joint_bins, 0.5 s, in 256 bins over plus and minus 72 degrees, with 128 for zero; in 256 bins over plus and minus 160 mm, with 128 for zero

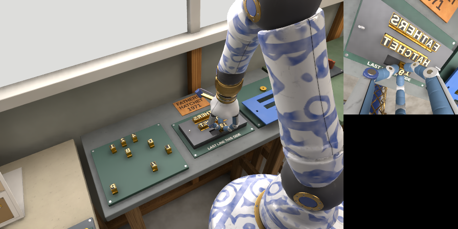R joints -8 19 -42 136 25 23 61, 353 -187 41, 10 -12 -99, -42 -90 7, 14, tips 0 -13 145, 15 7 146, -14 7 146. Torso joints 528. Base. Camera 89 346 665, 49 -53 -69, -78 -63 -6

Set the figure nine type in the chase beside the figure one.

130 139 128 116 126 144 130 0 128 128 128 128 128 128 128 128 128 128 128 128 128
